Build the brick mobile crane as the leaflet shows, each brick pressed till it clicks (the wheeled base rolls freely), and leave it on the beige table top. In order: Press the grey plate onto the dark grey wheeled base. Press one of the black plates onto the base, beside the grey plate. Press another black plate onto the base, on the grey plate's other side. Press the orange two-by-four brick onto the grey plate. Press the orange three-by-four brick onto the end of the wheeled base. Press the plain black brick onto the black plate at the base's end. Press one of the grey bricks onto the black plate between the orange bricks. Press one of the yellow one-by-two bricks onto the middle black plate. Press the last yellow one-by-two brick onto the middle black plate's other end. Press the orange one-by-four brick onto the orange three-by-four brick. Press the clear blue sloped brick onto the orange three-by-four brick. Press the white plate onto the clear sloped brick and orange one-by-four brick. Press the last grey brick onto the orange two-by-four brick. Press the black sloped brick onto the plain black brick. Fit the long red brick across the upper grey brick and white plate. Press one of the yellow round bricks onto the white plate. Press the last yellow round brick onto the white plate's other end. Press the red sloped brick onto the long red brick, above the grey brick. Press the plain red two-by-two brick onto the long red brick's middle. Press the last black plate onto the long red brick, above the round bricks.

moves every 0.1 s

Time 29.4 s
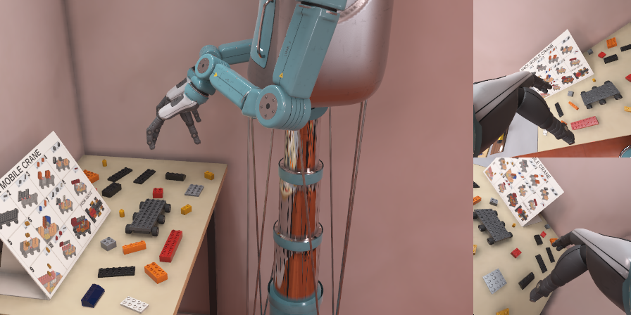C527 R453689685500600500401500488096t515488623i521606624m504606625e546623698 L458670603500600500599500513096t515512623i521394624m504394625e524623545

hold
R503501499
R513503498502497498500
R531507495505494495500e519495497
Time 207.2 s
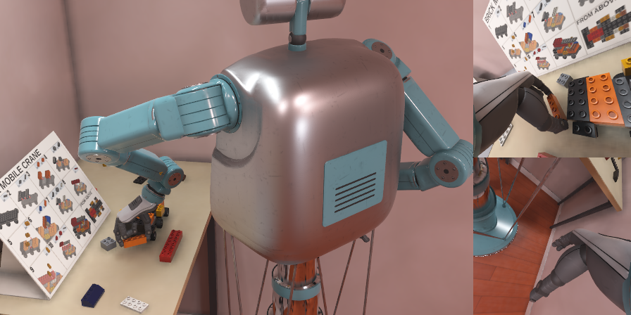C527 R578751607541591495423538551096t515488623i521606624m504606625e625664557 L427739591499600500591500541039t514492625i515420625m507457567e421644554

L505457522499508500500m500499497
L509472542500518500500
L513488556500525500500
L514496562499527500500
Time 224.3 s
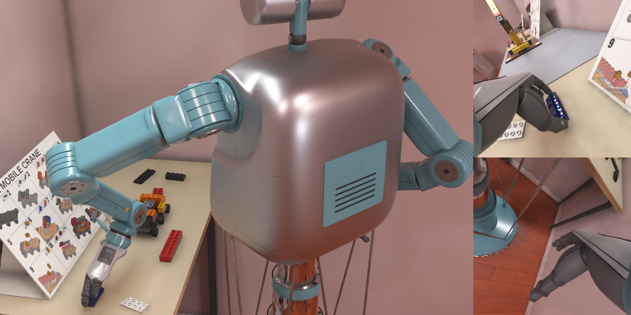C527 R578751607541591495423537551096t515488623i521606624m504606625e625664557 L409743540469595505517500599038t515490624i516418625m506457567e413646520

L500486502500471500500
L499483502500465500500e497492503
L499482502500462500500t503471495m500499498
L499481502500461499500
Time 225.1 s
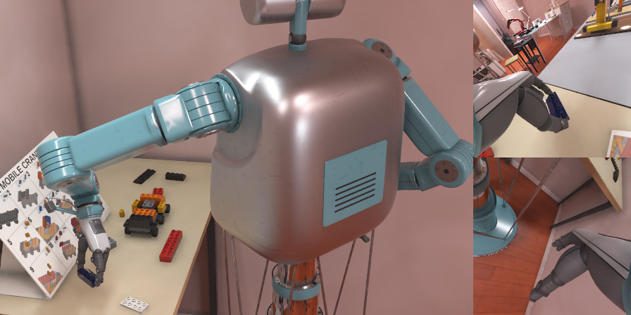C527 R578751607541591495423537551096t515488623i521606624m504606625e625664557 L408729541480595477423499564038t516490624i516418625m506456563e410641517

L498482500500463500500
L499485501500469499500
L499489501500476499500
L499493500500485500500
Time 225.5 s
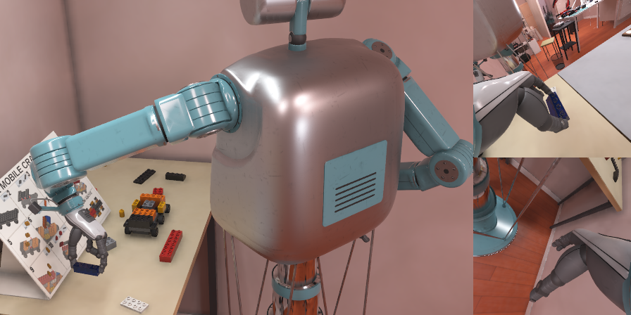C527 R578751607541591495423537551096t515488623i521606624m504606625e625664557 L408722541493595470403500524038t516490624i516418625m506456563e410638512

hold
L500500499500499500500
hold
L500500500
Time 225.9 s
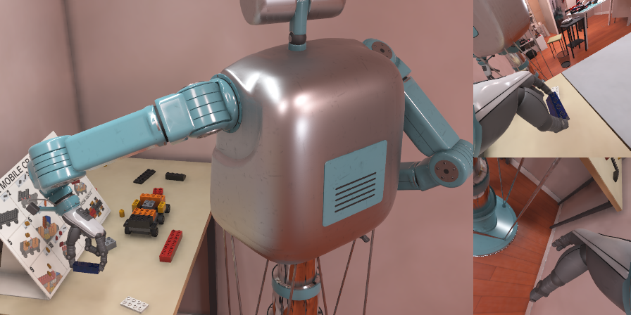C527 R578751607541591495423537551096t515488623i521606624m504606625e625664557 L408721540494595470402500518038t516490624i516418625m506456563e410637510

B501499500
B505497500
B512492500
B521486500
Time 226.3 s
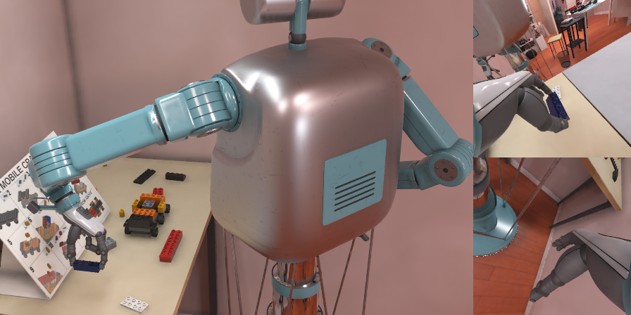C527 R577751609541591495423537551096t515488623i521606624m504606625e625664560 L408721543494595470402500519038t516490624i516418625m506456563e410637513

B529480500
B537475500
B543471500
B548468500
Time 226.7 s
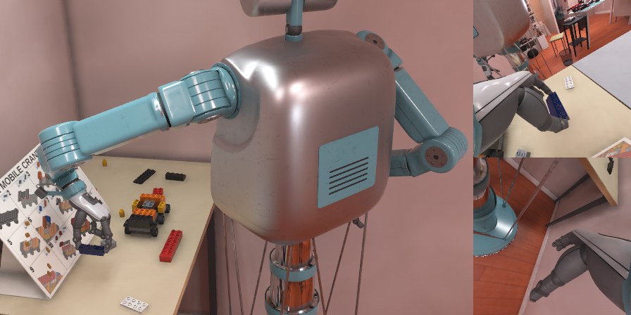C527 R577751628541591495423537551096t515488623i521606624m504606625e625664578 L408721562494595470402500519038t516490624i516418625m506456563e409637532

B552466501
B555464501
B555463500
B555463500
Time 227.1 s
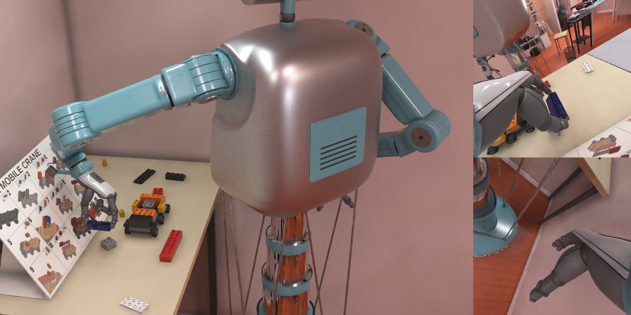C527 R576751657541591495423538551096t515488623i521606624m504606625e624664607 L406721590494595470402500518038t516490624i516418625m506456563e408637560

B553464500
B550466500
B545469500
B540473500
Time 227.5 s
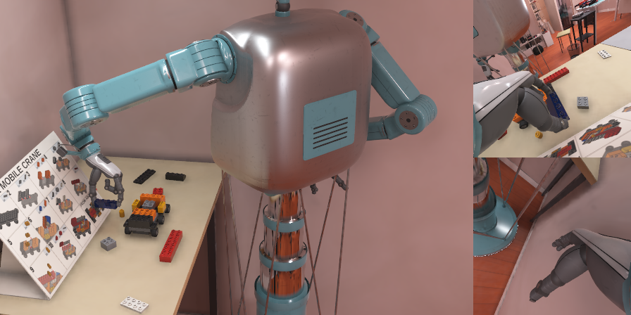C527 R575751681541591495423538551096t515488623i521606624m504606625e623664633 L406721614494595470402500519038t516490624i516418625m506456563e407637587

B533478500
B526483500
B517489501
B509494501
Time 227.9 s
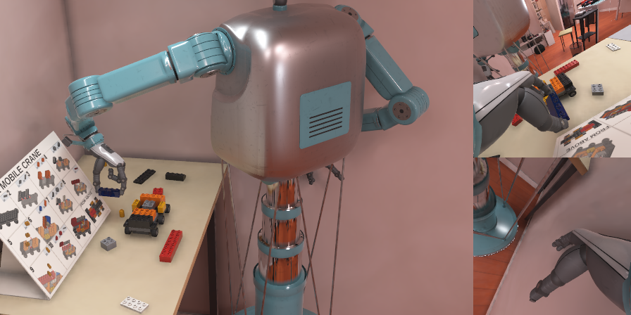C527 R574751698541591495423538551096t515488623i521606624m504606625e622664648 L405721631494595470402500518038t516490624i516418625m506456563e407637601

hold
hold
hold
hold
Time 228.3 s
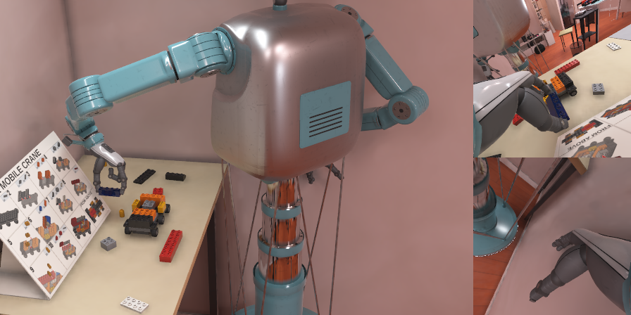C527 R574751698541591495423537551096t515488623i521606624m504606625e622664648 L405721631494595470402500518038t516490624i516418625m506456563e407637601

hold
L511500503
L523499507
L537499512
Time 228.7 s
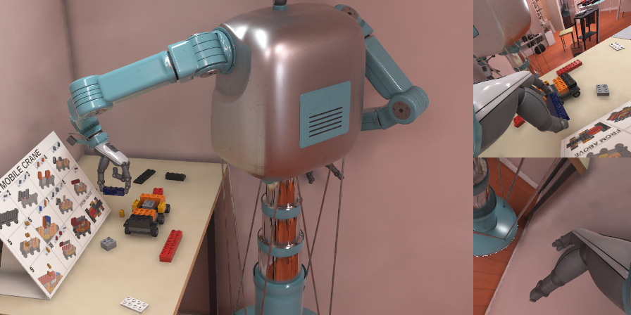C527 R574751698541591495423538551096t515488623i521606624m504606625e622664648 L408721632494595470402500518038t516490624i516418625m506456563e407637601

L546498515
L551499516
L549501515
L537506511
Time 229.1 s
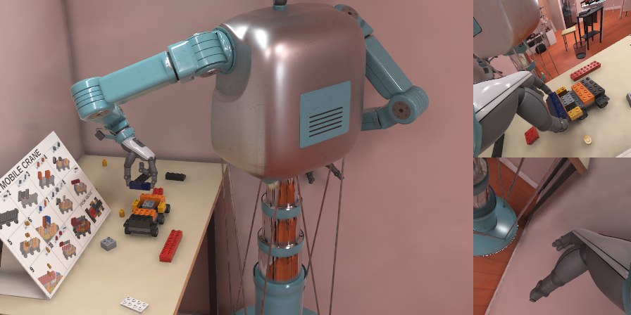C527 R574751698541591495423538551096t515488623i521606624m504606625e622664649 L429721640494595470402499518038t516490624i516418625m506456563e408640603

L523510507
L511508504
hold
hold
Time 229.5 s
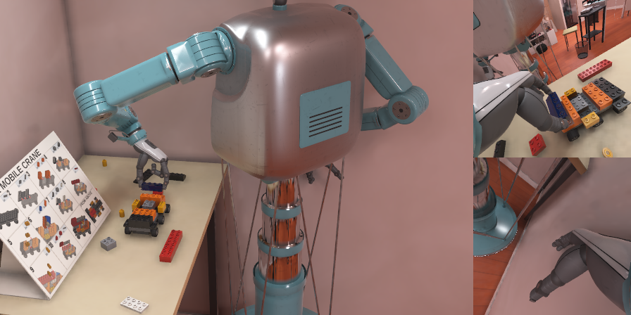C527 R574751698541591495423538551096t515488623i521606624m504606625e622664649 L435724642494595470402500518038t516490624i516418625m506456563e408643606

hold
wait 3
L499503500499498500500
L499505500499497500500
L500509501
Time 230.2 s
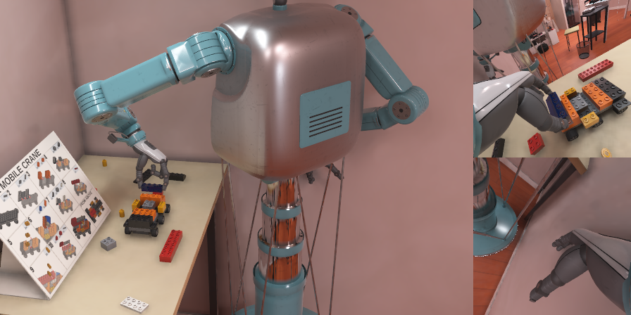C527 R574751698541591495423537551096t515488623i521606624m504606625e622664649 L435725642495595469401500516038t516490624i516418625m506456563e409643606

L500511500500499501500
L500510500
L500508499
L500505499
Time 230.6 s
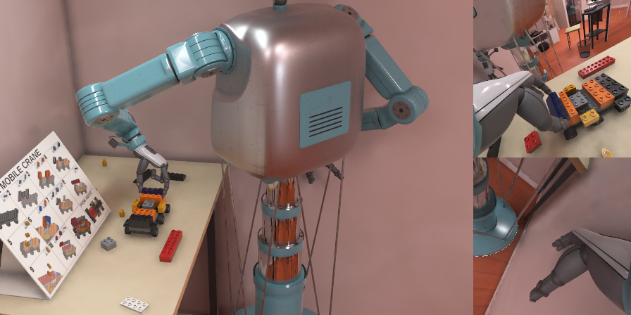C527 R574751698541591495423537551096t515488623i521606624m504606625e622664649 L435729642495595469401499515038t516490624i516418625m506456563e409645607

L499503499
hold
L500501499
hold
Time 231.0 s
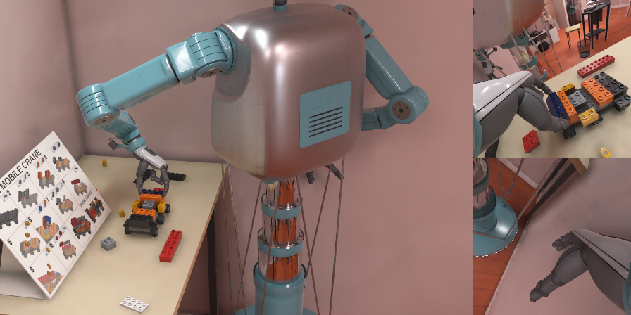C527 R574751698541591495423537551096t515488623i521606624m504606625e622664649 L435730642495595469401499515038t516490624i516418625m506456563e410645607

L500500499
hold
hold
hold
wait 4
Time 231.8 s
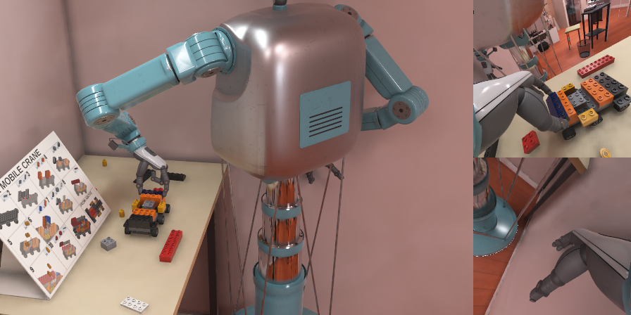C527 R574751698541591495423537551096t515488623i521606624m504606625e622664649 L435730642495595469401499515038t516490624i516418625m506456563e410645607

L500501499500501500500
L500501499501501499500
L500501499
L500501500
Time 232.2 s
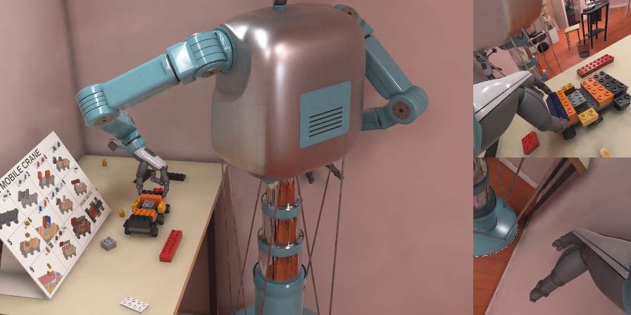C527 R574751698541591495423537551096t515488623i521606624m504606625e622664649 L435730642495595470401500516038t516490624i516418625m506456563e410645607

hold
L500502500
L499505500
L498507500
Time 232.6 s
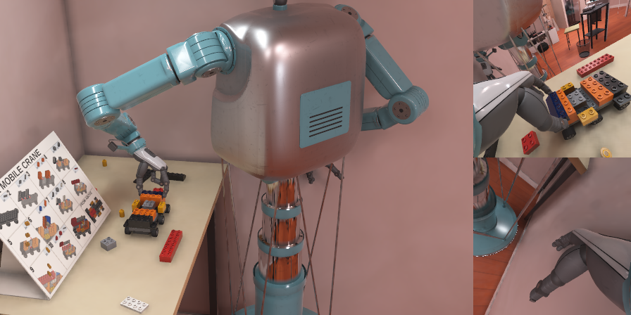C527 R575751698541591495423537551096t515488623i521606624m504606625e622664649 L435731642495595470401500516038t516490624i516418625m506456563e410646607

L499505500
L499503499
hold
L499503499500500501500
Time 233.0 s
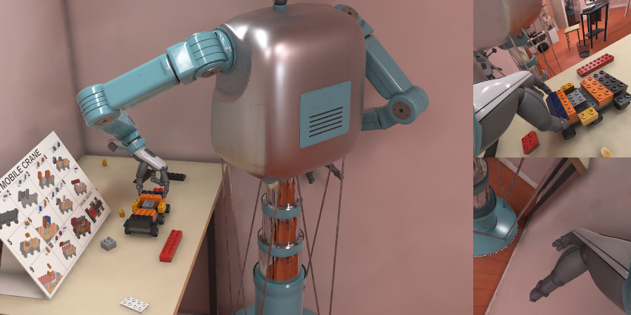C527 R574751698541591495423537551096t515488623i521606624m504606625e622664649 L435731642495595470401500516038t516490624i516418625m506456563e410646607

hold
hold
L499503499500500500500
hold
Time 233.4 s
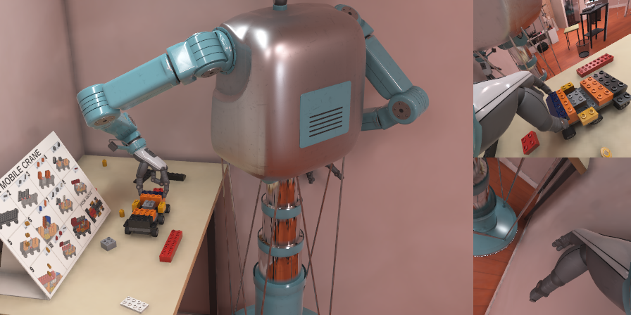C527 R574751698541591495423537551096t515488623i521606624m504606625e622664649 L435731642495595470401500516038t516490624i516418625m506456563e410646607

hold
hold
L499502500t501485499i500515498
L499501501500500500500t501500500i500501500
L499500501t500501500i500499500
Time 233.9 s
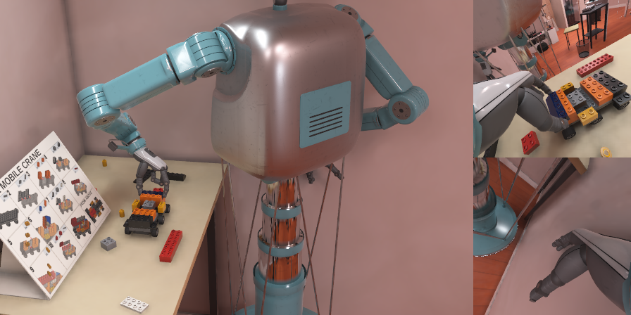C527 R574751698541591495423537551096t515488623i521606624m504606625e622664649 L435731642495595470401500517039t516491624i516417625m506456563e410646607

Lt500502500i500499500
L500498500t500502500i500499500
L500495500t500503500i500498500
L500491500t500506500i500493500m500501504
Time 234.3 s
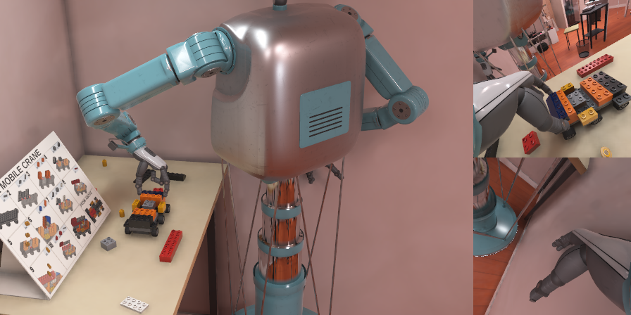C527 R574751698541591495423537551096t515488623i521606624m504606625e622664649 L435730642495595470401500517043t516494624i516415625m506456563e409645607

L500488500t499504500m500500506
L500487500i499496500m500500507
L500488500m500500506
L500493500m500500505
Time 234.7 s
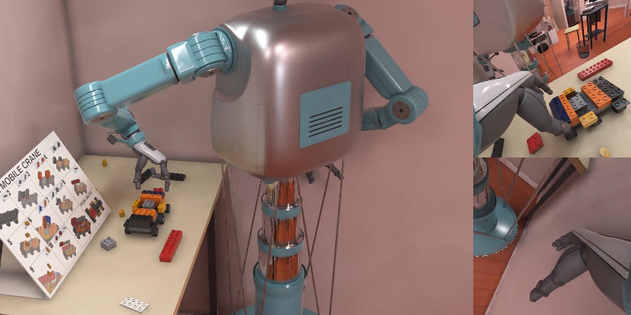C527 R574751698541591495423537551096t515488623i521606624m504606625e622664649 L435725642495595470401500516050t515497624i516409625m506456570e409643605

L500497500
Lm500500502
hold
hold
L500500500502500499500t500495500i500505500
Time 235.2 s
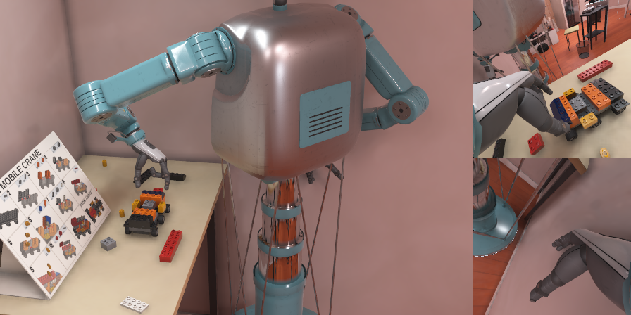C527 R574751698541591495423537551096t515488623i521606624m504606625e622664649 L435724642495595470401500517050t515497624i515409625m506456574e408642605

L500500499503500499500t500489500i500511500
L499500499504500499500t500488500i500512500
L500500499504500499500t500489500i500512500
L500500499504500499500t500490500i500512500
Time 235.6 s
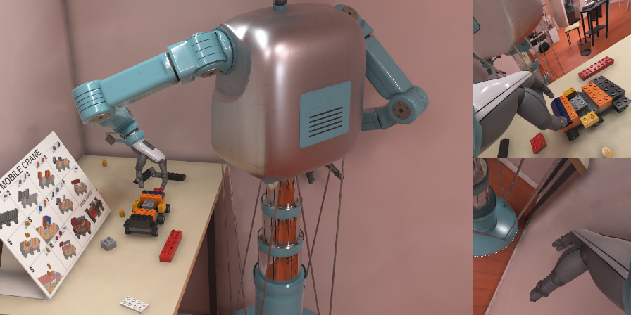C527 R574751698541591495423537551096t515488623i521606624m504606625e622664649 L435724642496597475401500517030t515485625i515423626m506456574e408641602

L500500499504500499500t500491500i500512500
L499500499504500499500t500491500i500512500
L500500499504500499500t500491500i500513500
L500500498504500499500t500490500i501511500
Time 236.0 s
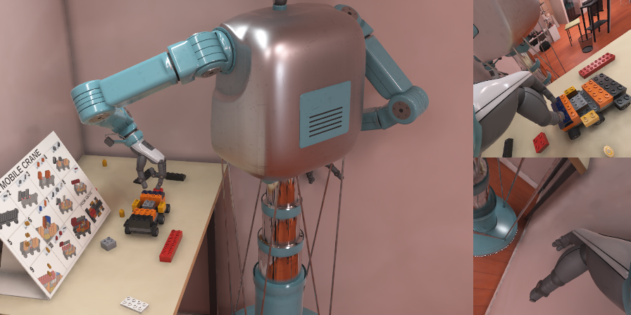C527 R574751698541591495423537551096t515488623i521606624m504606625e622664649 L435724642497598481401500517012t515474625i515438626m506456574e408640600

L500500498504500499500t500489500i501506500
L500500499504500499500t500497499i501505499
L500500499504500500500t501489496i502514495m500500498
L499500499504500500500t500497500i500501500m500500501
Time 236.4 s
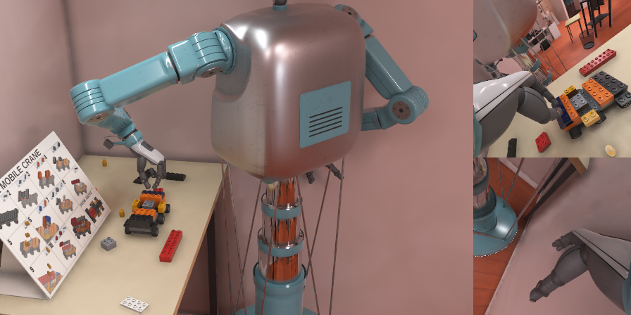C527 R574751698541591495423537551096t515488623i521606624m504606625e622664649 L435724641498599487401500517000t516464623i517449623m506456573e408639597

L499500499503501499500t501494499i501505499m500500499
L500500499503501499500t501487495i502510495m500500498
L500500499504500499500t499501501i499496501m500500501
L500500499504500499500t499502502
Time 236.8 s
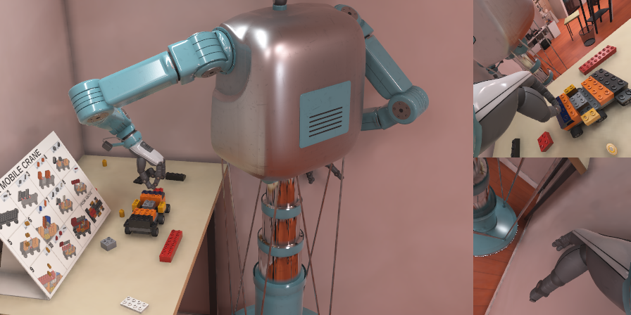C527 R574751698541591495423537551096t515488623i521606624m504606625e622664649 L434724641499600492401500517000t515461623i517448624m506456573e409638595

L500500499504500499500m500500502
L500500499504500499500
L499500499504500499500
L499500499504500499500
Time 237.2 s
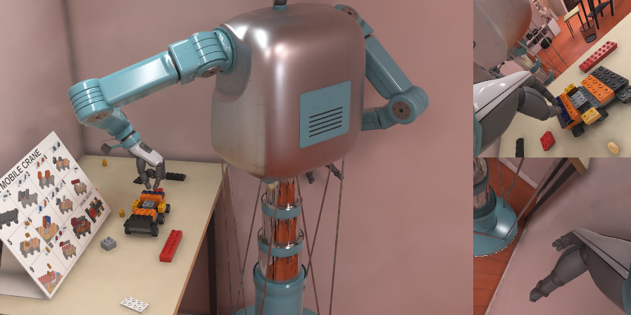C527 R574751698541591495423537551096t515488623i521606624m504606625e622664649 L434724641500600497402500517000t515463625i516444625m506456574e409637592

L500500499504500499500
L500502499
L500505499
L499510500
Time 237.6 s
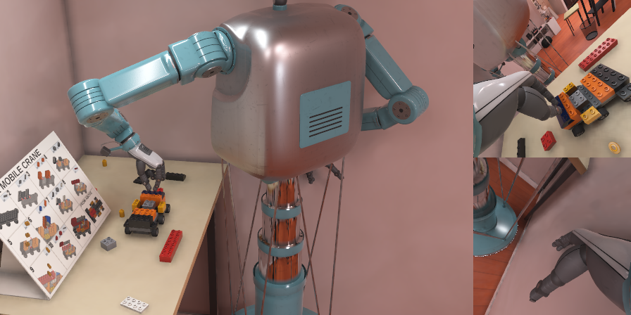C527 R574751698541591495423537551096t515488623i521606624m504606625e622664649 L435725641501600500402501518000t515463625i516444625m506456574e409637591

L497513501
L495517500
L495520500
L494520499t501500499i500498501
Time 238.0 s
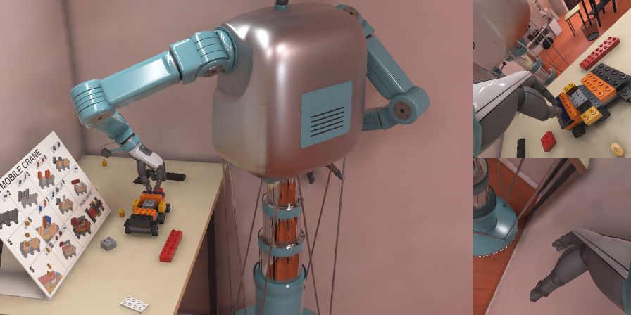C527 R575751698541591495422537551096t515488623i521606624m504606625e622663649 L435726641502600500402502517000t515464625i516445624m506456574e409638592

L494519498
L495511497t500498499i499496502
L497502497
L499495499t501496499i500499500
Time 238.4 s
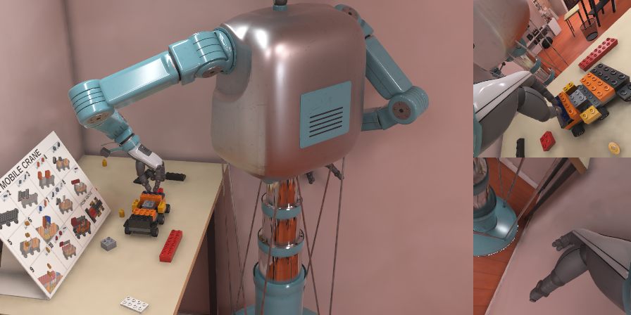C527 R574751698541591495423538551096t515488623i521606624m504606625e622664649 L434725641501600500402501518000t515463624i516443626m506456574e409637591

L499490501t500499500i500499500
L494486510
L489487518t500501500
L492492515t500501500
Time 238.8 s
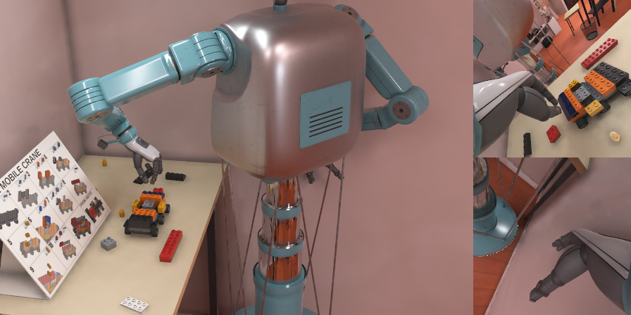C527 R575751698541591495423537551096t515488623i521606624m504606625e622664649 L432721644500600500402500518000t515462624i516443626m506456574e409636592

L496497506
hold
hold
hold
hold
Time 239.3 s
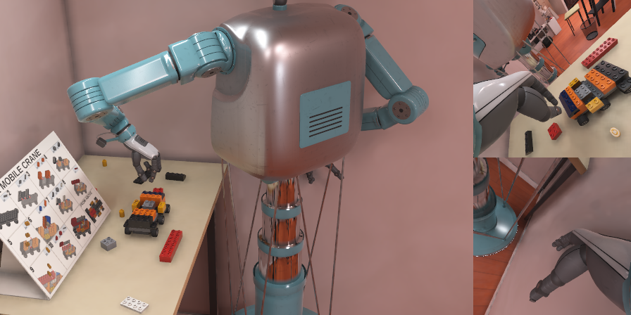C527 R574751698541591495423537551096t515488623i521606624m504606625e622664649 L431720646500600500402500518000t515463624i516443626m506456574e408636593

hold
hold
hold
L500501499
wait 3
Lt500502501i500498501
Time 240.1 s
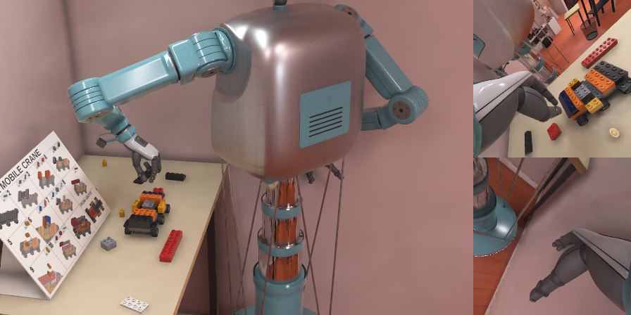C527 R574751698541591495423537551096t515488623i521606624m504606625e622664649 L431720645500600500402500517000t515463624i516443626m506456574e408636593

Lt500512503i499486503
Lt499529503i498469502
Lt501538500i499459498
Lt500537496i500465495
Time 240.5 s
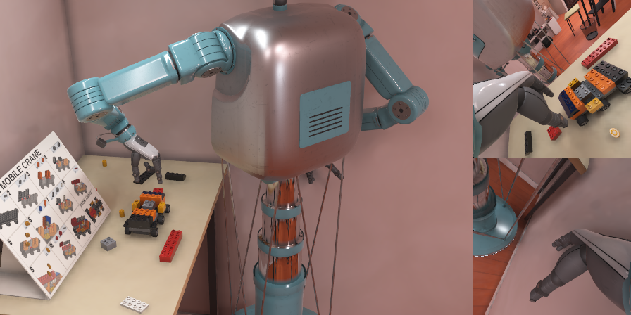C527 R574751698541591495423537551096t515488623i521606624m504606625e622664649 L431720645500600500402500517046t515494627i514408627m506456574e408636593

Lt501525496
Lt500513497
hold
hold
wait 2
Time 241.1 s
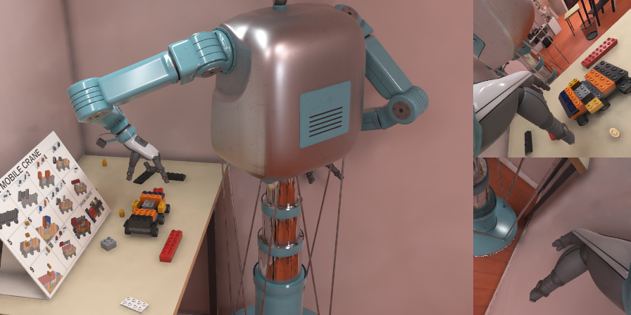C527 R574751698541591495423537551096t515488623i521606624m504606625e622664649 L431720645500600500402500517072t515512623i515394623m506456574e408636593

Le502504498
Le504509495
Le506513493
Le508515492
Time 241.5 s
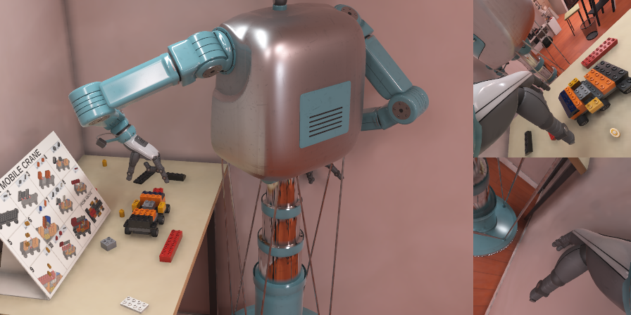C527 R574751698541591495423537551096t515488623i521606624m504606625e622664649 L431720645500600500402500518072t515512623i515394623m506456574e410640592

Le509516492
L500500500e509517493
Le510518493
Le512519494
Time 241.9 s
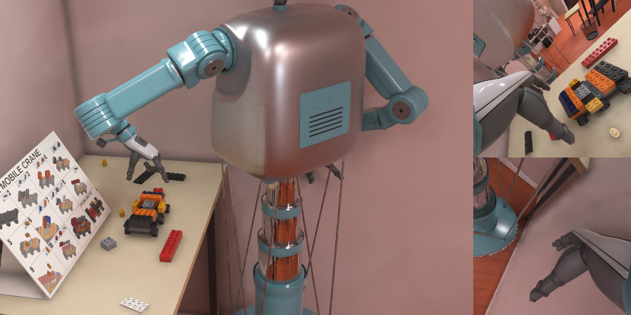C527 R574751698541591495423537551096t515488623i521606624m504606625e622664649 L431720645500600500402500517072t515512623i515394623m506456574e414647589

L501500500e513521495
Le515522495
Le517524497
Le519525498
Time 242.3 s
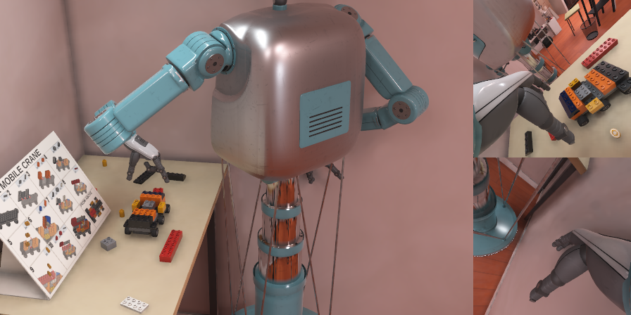C527 R574751698541591495423538551096t515488623i521606624m504606625e622663649 L431720645500600500402500517072t515512623i515394623m506456574e420655587

Le520526500
Le522527502
Le523525504
hold
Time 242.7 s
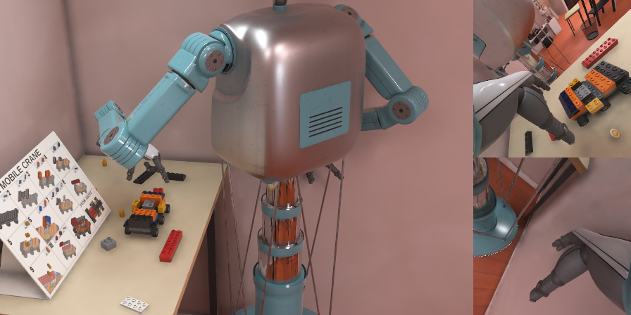C527 R574751698541591495423537551096t515488623i521606624m504606625e622664649 L431720645500600501401500517072t515512623i515394623m506456574e429666588

hold
hold
hold
hold
hold
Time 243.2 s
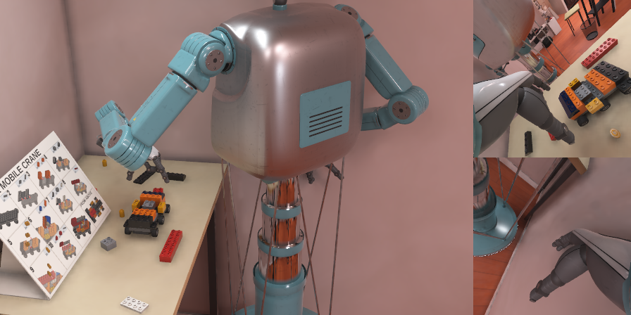C527 R574751698541591495423537551096t515488623i521606624m504606625e622663649 L431720645500600500402500517072t515512623i515394623m506456574e430667588

L499502488500497500500t500493501i500509502
L498504474500492500500t500488501i500515502
L497506458500487500500t500485500i500517496
L496507447500484500500t500488496i500513492
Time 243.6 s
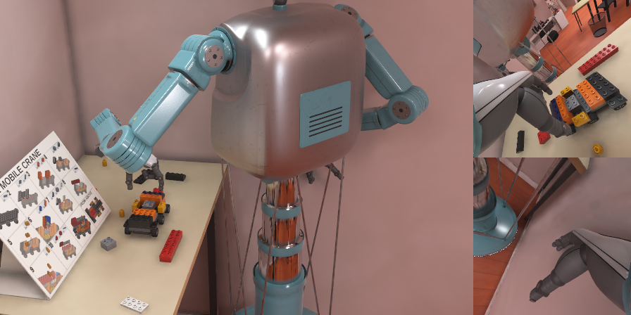C527 R574751698541591495423537551096t515488623i521606624m504606625e622663649 L431722633500600500400500504049t515499624i515412623m506456574e432663577

L496508440500482500500t500489490i501511485
L496508438500481500500t500488483i501511486e526473448
L496509436499481500500t500490486i500503492e535480455
L496509436499481500500t500495491i500503496
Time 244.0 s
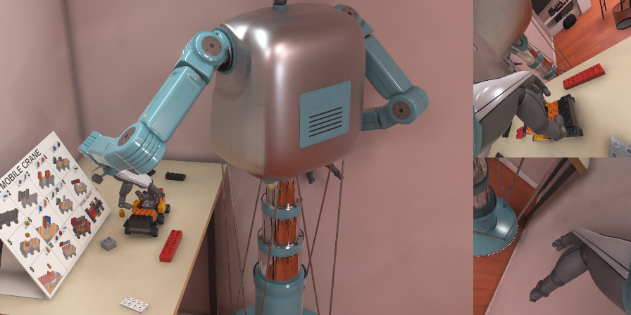C527 R574751698541591495423537551096t515488623i521606624m504606625e622664649 L430725610500600501402500480031t516486610i516423609m506456574e443652556

L496509436499481500500t500496497i500502499
L496509436499481500500t500498501i501504498m500500499
L495509436499481500500t500498500i500501500m500501500e540500484
L495509437499481500500m500500501e540510492
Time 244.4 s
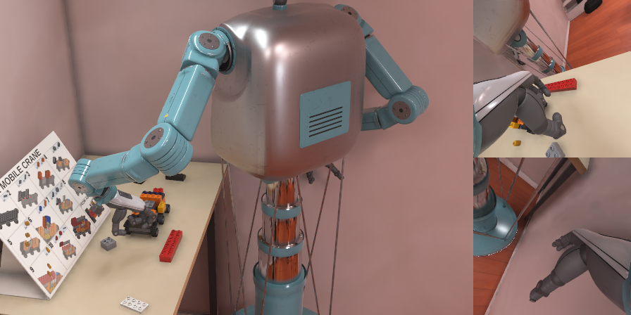C527 R574751698541591495423537551096t515488623i521606624m504606625e622663649 L429729580500600500413500451026t516482607i516425607m506457574e460648547

L497509437499481500500m500500501e530507495
L497509438499481500500e517500496
L496509438500481500500e507498498
L495509438499481500500e498500501
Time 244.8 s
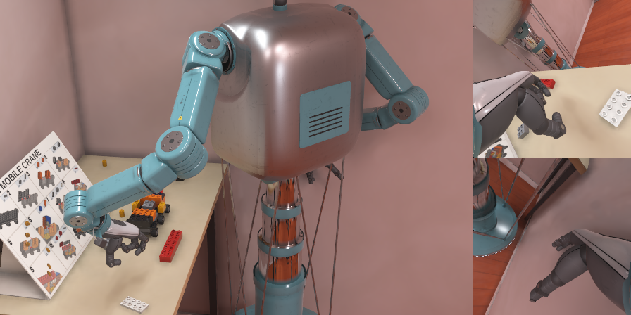C527 R574751698541591495423537551096t515488623i521606624m504606625e622664649 L429732554500600501430501429026t516481607i516424608m506457575e468650545

L495509442499480500500
L495510449499480500500
L497513462499486501500
L498514475499492501500
